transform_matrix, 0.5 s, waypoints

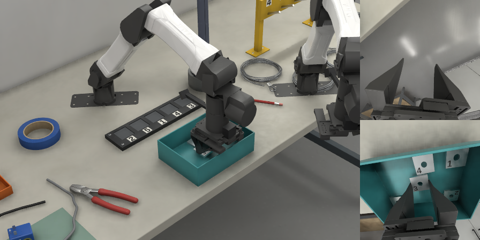R 334 -27 25, -3 -1 -100, -67 74 1, 39. L 398 293 103, -7 0 -100, 6 100 0, 75. Camera 1532 -108 1003, -80 1 -60, 4 100 -3
right matrix: -0.738 -0.674 -0.027 0.334 -0.674 0.738 -0.012 -0.027 0.028 0.009 -1.000 0.025; gripper: 0.039
left matrix: -0.996 0.065 -0.069 0.398 0.065 0.998 0.000 0.293 0.069 -0.005 -0.998 0.103; gripper: 0.075

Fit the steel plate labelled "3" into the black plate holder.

right matrix: -0.753 -0.658 -0.025 0.313 -0.658 0.753 -0.014 -0.026 0.028 0.006 -1.000 0.085; gripper: 0.029
